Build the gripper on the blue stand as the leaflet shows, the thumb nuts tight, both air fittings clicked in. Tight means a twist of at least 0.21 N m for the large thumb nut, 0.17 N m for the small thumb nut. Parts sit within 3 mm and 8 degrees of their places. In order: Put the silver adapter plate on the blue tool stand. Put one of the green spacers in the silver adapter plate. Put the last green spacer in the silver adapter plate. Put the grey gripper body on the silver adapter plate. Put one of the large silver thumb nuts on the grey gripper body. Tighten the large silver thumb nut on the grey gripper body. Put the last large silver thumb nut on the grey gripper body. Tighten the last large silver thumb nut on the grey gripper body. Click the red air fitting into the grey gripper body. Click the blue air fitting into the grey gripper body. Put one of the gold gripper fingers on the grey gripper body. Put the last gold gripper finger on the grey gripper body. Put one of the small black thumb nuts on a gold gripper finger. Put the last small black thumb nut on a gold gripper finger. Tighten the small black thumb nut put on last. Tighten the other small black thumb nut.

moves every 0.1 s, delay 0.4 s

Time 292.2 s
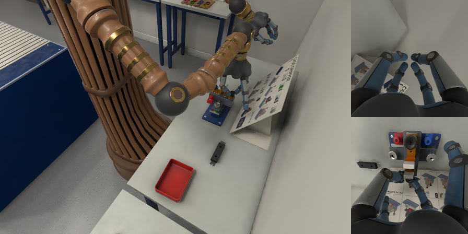C551 R566672428504599485596500528018t500482678i616500676m500519678r383500676e493615362 L631653514579561491533470590019t500519679i520500679m500481679r481500679e539588615

R499499498507460504500t500498500m500502500r499500500
R499499497505453503500t500498500m500503500
R498499498502450502500t500498500i502500499r498500499e501479485
R498499499501450501500i509500496r493500496
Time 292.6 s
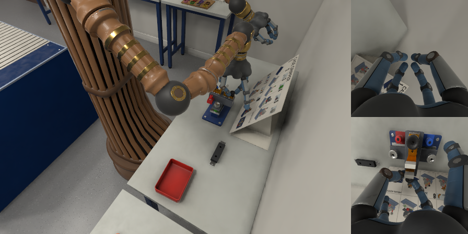C551 R566672428505599489590500544022t500479679i616500676m500521679r381500676e493611359 L631653514579561491533471590019t500519679i520500679m500481679r481500679e539588615

R499498500501451499500i518500491r484500490
R498499499500450495500t500499500i517500491m500501500r484500490e496481484
R496499498501452492500i518500488r484500489
R496499498501469493500i512500491r488500491
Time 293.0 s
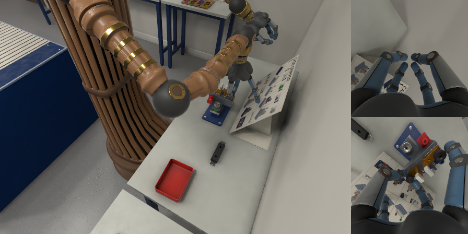C551 R566673428506600497537500593027t500477679i619500675m500523679r378500674e493603352 L631653514579561491533470590019t500519679i520500679m500481679r481500679e539588615

R498499498501489497500i509500493r492500493
R499499500i504500496
Ri502500498r498500498
Rt500502500i502500498m500498500r498500498
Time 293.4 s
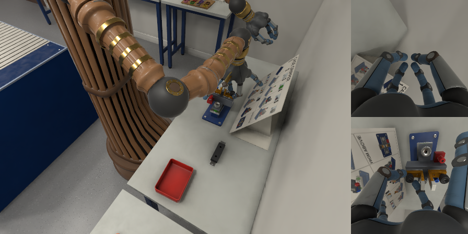C551 R566672428515599504473500596028t500476679i641500662m500524679r359500662e489596344 L631653514579561491533470590019t500519679i520500679m500481679r481500679e539588615

Rt500505500m500496500
Rt500505500m500496500
R498499499500501500500t500505500m500495500
R498500499500502500500t500501500m500498500
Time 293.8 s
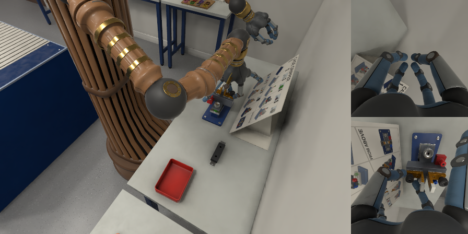C551 R566672428515599505472500596028t500476679i642500661m500524679r355500658e489596344 L631653514579561491533471590019t500519679i520500679m500481679r481500679e539588615

Rt500504498i502500498m500494497r501500501
R499500500500503500500t500507496i499500501m500489494r505500504
R499499500500518500500t500510494i495500504m500485491r508500506
R498499501500536500500i492500506r508500506e504514511
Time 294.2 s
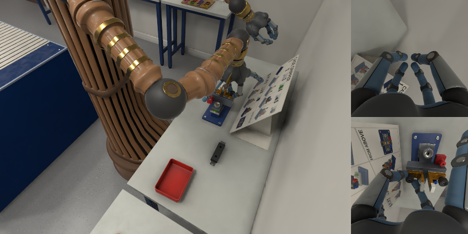C551 R566672428515599504473500596021t500481680i643500660m500521680r354500657e489597344 L631653514579561491533470590019t500519679i520500679m500481679r481500679e539588615

R498499501500545500500t500510495i491500507m499485492r508500506
R499499501499548500500i492500506r508500506
R499499501499549500500i492500505r508500505
R500499501499550499500i496500502r508500505e507520524
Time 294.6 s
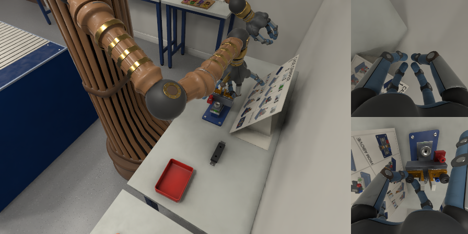C551 R566673428515599500501499600018t500482678i638500665m501520678r361500663e489600347 L631653514579561491533470590019t500519679i520500679m500481679r481500679e539588615

R500499501499550499500i498500501r508500505
R500499501500550500500i495500503r507500504
R500499500500538500500i493500504r507500504e505514519
R499499500499517500500i495500503r507500504
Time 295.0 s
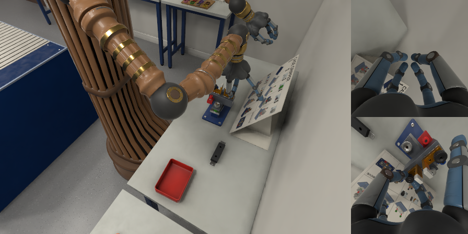C551 R566672428512599491561500579018t500482679i629500671m501520678r369500668e491608353 L631653514579561491533470590019t500519679i520500679m500481679r481500679e539588615

Ri497500501m499486493r506500503
Ri497500501r506500503
Rm499487493
Rt500505498i501500500m499494497r500500501
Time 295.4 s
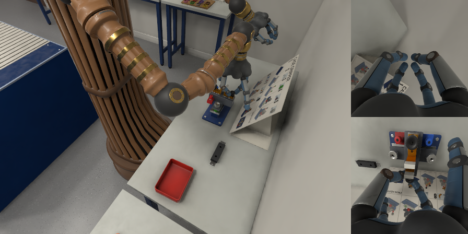C551 R566673428504599485596501528018t500481679i623500674m501519678r379500674e493616363 L631653514579561491533470590019t500519679i520500679m500481679r481500679e539588615

R499499499500499499500t500499500m500500499r497500499e503492496
R499499499502489500500m500501500e504481487
R499499498506473503500t500498500m500502500
R499499497507462504500m500502500e498482481
R498499498505455503500t500497499m500503500
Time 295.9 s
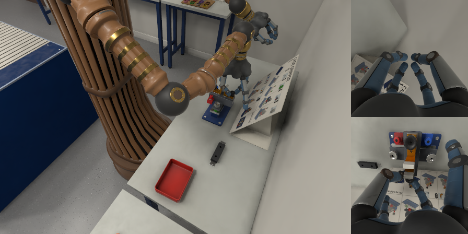C551 R566673428504599485596500528019t500481679i621500675m500520679r383500676e493615362 L631653514579561491533470590019t500519679i520500679m500481679r481500679e539588615

R498499499502451501500
R498499499501450501500i507500496r493500496e502478487
R498499499500451500500t500499500i513500492r483500490
R498499499500450495500i517500488r483500490
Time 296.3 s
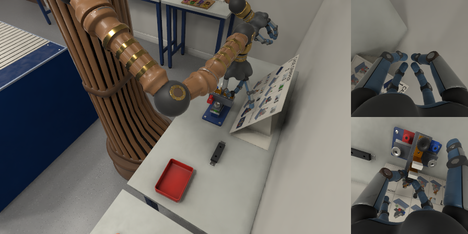C551 R566672428505600493575500566024t500479679i622500675m500522678r381500675e493606354 L631653514579561491533470590019t500519679i520500679m500481679r481500679e539588615

R497499498501452492500i515500489r484500489e489485480
R497499497501469493500i511500491r489500491
R498499498501489497500i507500494m500501500r492500493
hold
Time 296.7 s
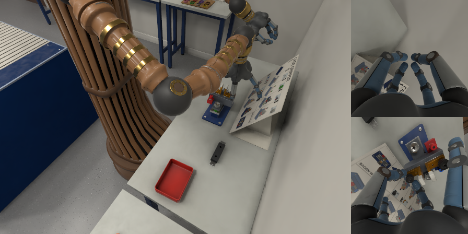C551 R566673428508600499509500600028t500476679i631500670m500524679r370500669e492598348 L631653514579561491533471590019t500519679i520500679m500481679r481500679e539588615

Ri502500498r497500498
Rt500502500m500498500
R498499500t500505500i501500499m500496500
Rm500496500
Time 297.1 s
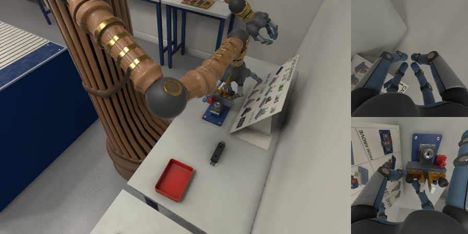C551 R566672428515599504471500596028t500476679i644500660m500524679r357500660e489595344 L631653514579561491533470590019t500519679i520500679m500481679r481500679e539588615

R498499499500501500500t500505500m500495500
Rt500499500m500495500
R499499500500501500500t500502499m500496498
R499500500500504500500t500506497i495500504m500491495r503500502
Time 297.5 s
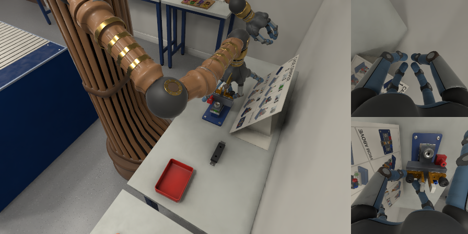C551 R566672428515599504472500596023t500479679i646500658m500522679r354500658e489595344 L631653514579561491533470590019t500519679i520500679m500481679r481500679e539588615

R498500500500519500500t500511495i492500506m500487492r507500506
R498499500500536500500t500510494i492500506m499487492r508500506
R499499501500545500500t500510495i492500506m499485492r508500506e504519516
R499499501500548500500i492500506r508500506
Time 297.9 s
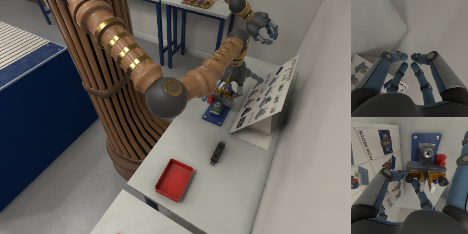C551 R566672428515599504474500597021t500480679i646500658m501520679r354500658e490596344 L631653514579561491533470590019t500519679i520500679m500481679r481500679e539588615

R499499501499549499500i492500505r508500505
R499499502499550500500i492500505r508500505e508520523
R500499501500550500500i492500505r508500505
R500499501500550500500i492500505r508500505
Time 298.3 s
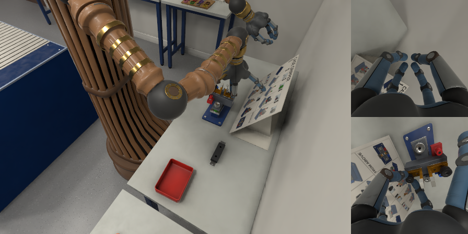C551 R566672428514599496528500596018t500482678i636500665m501520678r363500665e490604350 L631653514579561491533470590019t500519679i520500679m500481679r481500679e539587615

R500499500499537500500i492500504r508500505
R499499500499517499500i491500504r509500504
hold
Ri496500502m499486493r505500502
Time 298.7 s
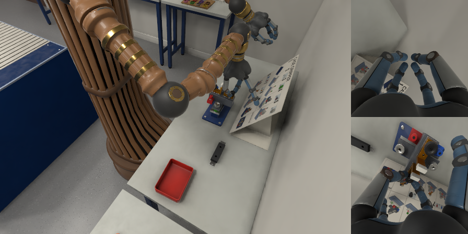C551 R566672428507599487586500550018t500482679i626500671m501519678r373500671e492614360 L631653514579561491533470590019t500519679i520500679m500481679r481500679e539588615

R499499500500499500500m499487493
Rt500505498m499493497r500500501e504493498
R499499500500499500500t500499500i501500499m501500500r499500499e505490496
R499499499502487501500m501501500r499500499e502488490
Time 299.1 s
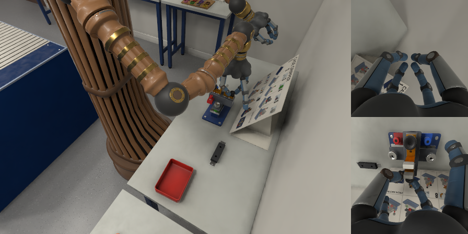C551 R566673428504599485596500527018t500481679i617500676m501519678r383500676e492616363 L631653514579561491533470590019t500519679i520500679m500481679r481500679e539588615

R499499498506469503500t500499500m500502500
R498499497507457504500t500498499m500502499
R498499497505452503500t500497499i502500499m500503499r498500499e499480482
R499499499502450501500m500503500r498500499
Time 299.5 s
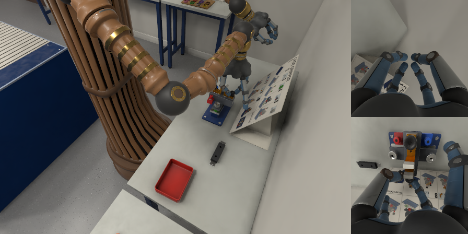C551 R566672428504599485595500531021t500480679i616500676m500520679r383500676e493612360 L631653514579561491533470590019t500519679i520500679m500481679r481500679e539588615

R499499499500451500500i508500496m500502500r492500496
R497499500500451499500i516500491m500501501r483500491e500480487
R497499498501450494500i516500491r481500489
R497499498501456491500i517500489r483500488
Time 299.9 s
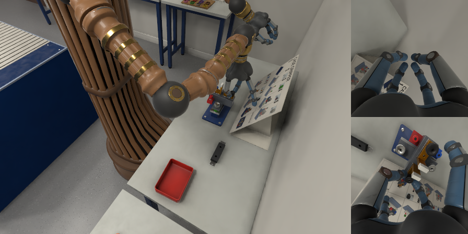C551 R566672428506600496557500582026t500477678i618500675m500522678r382500675e492604352 L631653514579561491533470590019t500519679i520500679m500481679r481500679e539588615

R497499498501475494500i512500491r489500491
Ri510500493r492500494
Ri505500496r495500496
R499500500500500500500i503500498
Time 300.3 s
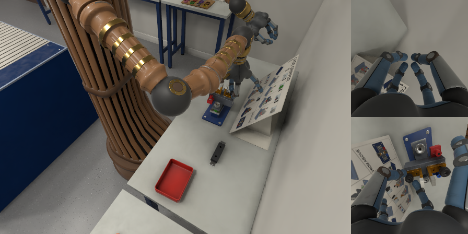C551 R566673428510599501494500600028t500476678i631500668m500524679r367500668e491598347 L631653514579561491533471590019t500519679i520500679m500481679r481500679e539587615

hold
Ri501500499
hold
Rm500499500
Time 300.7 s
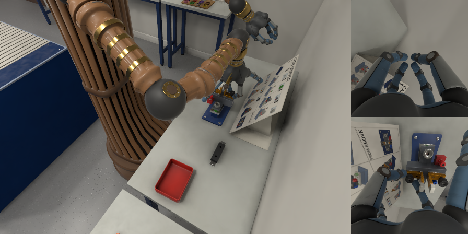C551 R566672428515599504472500596028t500476678i645500659m500524679r355500658e489597344 L631653514579561491533470590019t500519679i520500679m500481679r481500679e539588615

Rt500504500m500495500
R499499500500501500500
Rt500504501m500495500
R499499499500502500500t500504500m500499499
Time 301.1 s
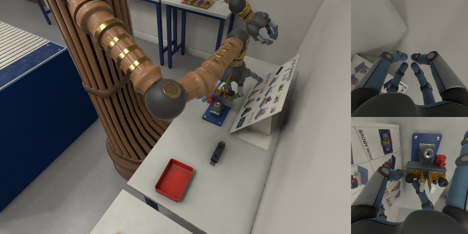C551 R566673428515599504472500596028t500476678i645500658m500524679r354500658e489597344 L631653514579561491533470590019t500519679i520500679m500481679r481500679e539588615

Rt500502499m499496498
R498499499500502500500t500505496i495500504m499490494r504500504
R498499500500515500500t500508495i492500506m499484492r508500506e502504504
R499499501500533500500t500508495i492500506m500483491
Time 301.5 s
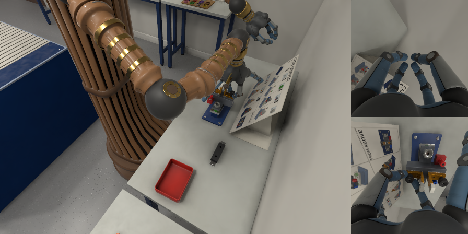C551 R566672428515599504473500596021t500480679i646500657m501521680r354500658e489597345 L631653514579561491533470590019t500519679i520500679m500481679r481500679e539588615

R499499501500544500500i492500506r508500506
R499499501500547499500i492500506m499485492r508500506e505520518
R499499501500548499500i492500505r508500505
R499499500499550500500i492500505m498486493r508500505
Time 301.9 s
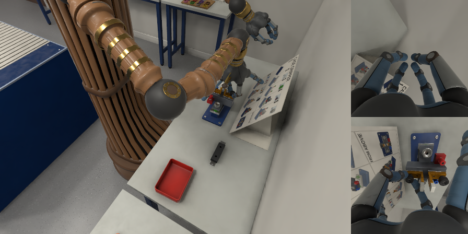C551 R566673428515599502490500599019t500481678i640500662m501520679r360500662e489600347 L631653514579561491533470590019t500519679i520500679m500481679r481500679e539588615

R499499500499551500500i492500505r508500505e508520525
R500499500500550500500t500508496i493500504m497485492r508500505
R500499500500540500500i493500504r509500505
R499499500499521500500i493500504m497486492r508500504
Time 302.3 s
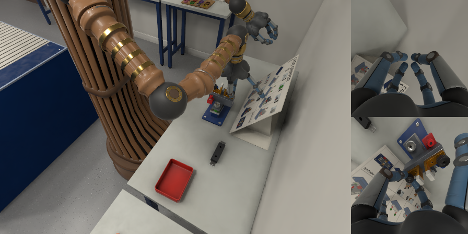C551 R566673428513599492558499581019t500481678i631500668m502519678r369500669e491610355 L631653514579561491533470590019t500519679i520500679m500481679r481500679e539588615

Ri494500503r506500503
Rt500509495i494500503r504500502
hold
Rt500505497i499500501m499492496r501500500e502495498
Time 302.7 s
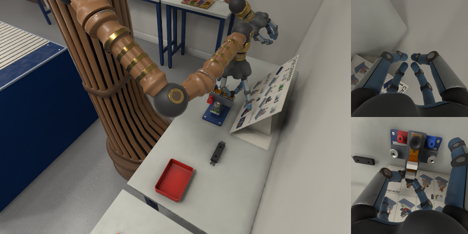C551 R566673428504599486596500529018t500481678i623500673m501519679r379500675e492617363 L631653514579561491533470590019t500519679i520500679m500481679r481500679e539588615

Rt500501500i502500499m500499500r499500499e504491496
R499499499502491501500t500499500m500501500r498500499e505483489
R499499498505476502500t500498500i502500499m500501500e502479482
R498499497507464503500t500498499m500502499
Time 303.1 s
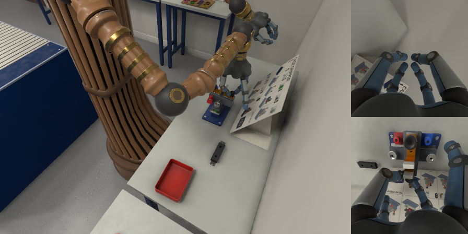C551 R566673428504599485596500528018t500481678i616500676m501519678r384500677e493616363 L631653514579561491533470590019t500519679i520500679m500481679r481500679e539588615

R498499498505456503500t500498500m500503500
R498499499503452502500
R498499500501450501500e503477487
R498498499500451500500i513500493m500502500r487500493
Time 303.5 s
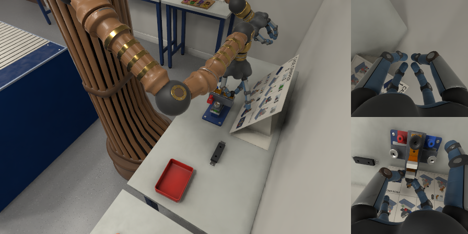C551 R566673428505599490587500550022t500478678i619500675m501520679r382500676e492609356 L631653514579561491533471590019t500519679i520500679m500481679r481500679e539588615

R498498499500451496500t500499500i517500490r483500490
R497499498501450492500i516500490m499501500r483500490e490485481
R497500497501464493500i515500489r485500489
R497499498501485496500i511500491r489500491
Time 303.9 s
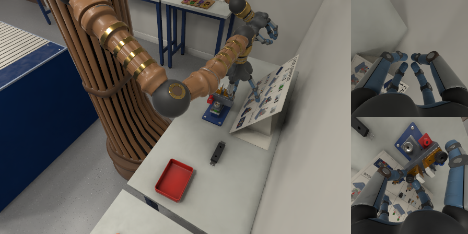C551 R566672428507600497531500595026t500477678i619500675m501523679r382500676e493600350 L631653514579561491533470590019t500519679i520500679m500481679r481500679e539587615

Rr492500493
Ri504500497r495500496
Rm500499500r497500498
Rt500504500i501500499m500495500
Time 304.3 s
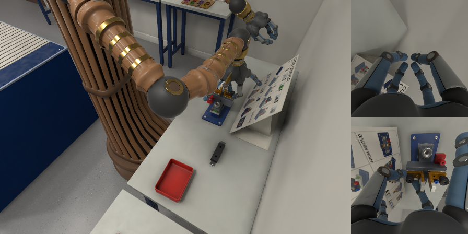C551 R566673427515599504472500596028t500476678i640500663m500524679r361500663e489595344 L631653514579561491533470590019t500519679i520500679m500481679r481500679e539588615

R499499499500501500500
R499499499500502500500t500504501m500495500
Rt500504501m500499500
R499500500500501500500t500501500m500497499
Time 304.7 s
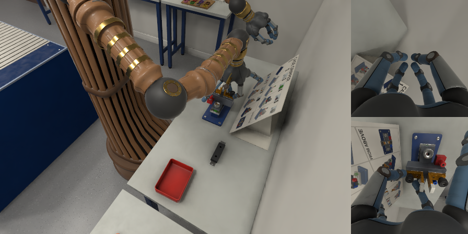C551 R566672428515599504472500596028t500476678i646500657m500524679r354500657e489596344 L631653514579561491533471590019t500519679i520500679m500481679r481500679e539588615

R499500500500502500500t500503497i503500497m500492496r502500501
R499500500500515500500t500507495i499500500m500486493r505500505
R499500500500533500500t500509494i495500504m499484491r508500506
R499499501500544500500i494500505r508500506e505517515
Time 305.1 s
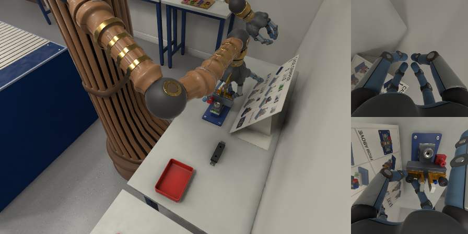C551 R566672428515599504473500596021t500481680i641500662m500521680r354500657e489596344 L631653514579561491533470590019t500519679i520500679m500481679r481500679e539588615

R499499501500547500500i495500504r508500506
R499499501499548500500i496500502r508500506
R499499501499550500500t500509496i497500502r508500505
R500499501499551500500i498500501r508500505e507520524
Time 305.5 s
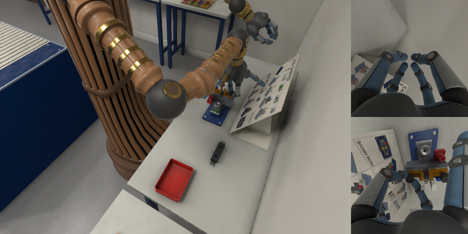C551 R566673428515599499507500600019t500481678i635500667m501519679r360500663e490601348 L631653514579561491533470590019t500519679i520500679m500481679r481500679e539588615

R500499501500551500500r508500505
R499499500499541499500m498486493r508500505
R499499500499520499500t500510495r509500505
hold
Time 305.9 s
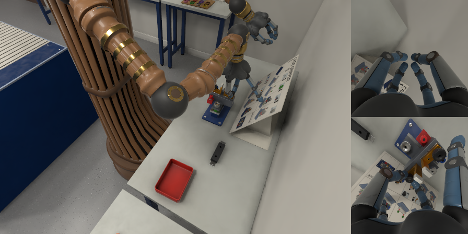C551 R566673428510599489573500569019t500481678i627500672m501519678r370500669e492611357 L631653514579561491533470590019t500519679i520500679m500481679r481500679e539588615

R499499499500500500500
Rm499486493r504500501
hold
Rt500505497i503500498m500492496r501500500e503495499
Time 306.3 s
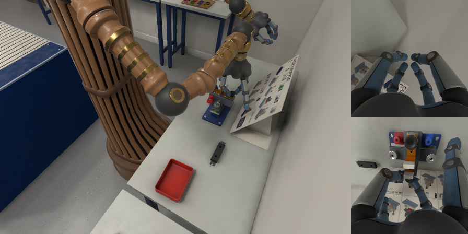C551 R566673428504599485596500528019t500481679i624500674m500519679r379500675e492616363 L631653514579561491533470590019t500519679i520500679m500481679r481500679e539588615

Rt500501500i501500500m500499500r497500499e504491496
R499499499502491500500t500499500m500501500
R498499498505473502500t500499500m500502500e498487485
R498499498507459504500t500498499i501500500m500503499
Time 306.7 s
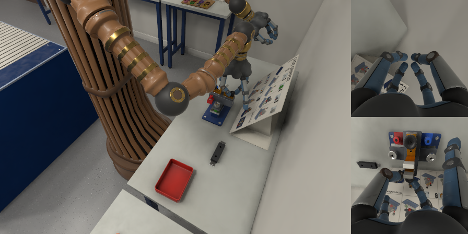C551 R566673428504599485596500528018t500481679i624500674m500519679r384500677e493615362 L631653514579561491533470590019t500519679i520500679m500481679r481500679e539588615

R499499497505452503500t500498499
R499499499502450501500t500497500i502500499m500503500r497500499e502479485
R498499499501450500500t500499500i506500496r491500495
R498499499500450500500i508500495r484500490
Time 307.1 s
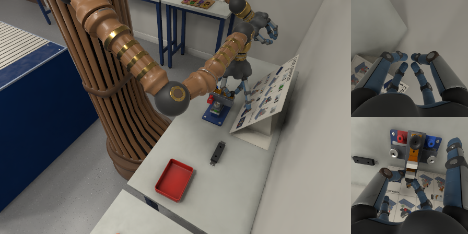C551 R566672428505599490585501552022t500479679i625500674m500521679r381500676e492610356 L631653514579561491533471590019t500519679i520500679m500481679r481500679e539588615

R497499499500450495500i513500490r484500490e496481484
R497499498501453491500t500499500i509500493r485500490
R497499498501471494500i509500493r488500491
R497499499501490498500i509500492
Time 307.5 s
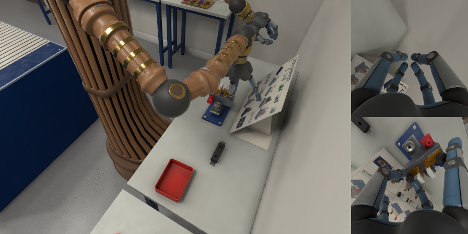C551 R566673428507600498526500597028t500476678i628500672m500523679r376500673e492601350 L631653514579561491533470590019t500519679i520500679m500481679r481500679e539588615

Ri507500494r496500496
Ri505500495r498500498
Rt500502500m500497500r498500498
R499499499500501500500t500504500m500495500
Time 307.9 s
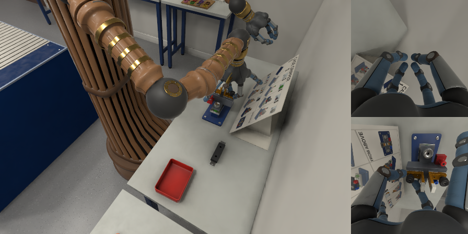C551 R566673428515599504473501596028t500476678i638500664m500524679r359500662e489597345 L631653514579561491533470590019t500519679i520500679m500481679r481500679e539588615

Rm500495500
R499499499500502500500t500504501m500495500
Rt500504500m500500499
Rt500505500
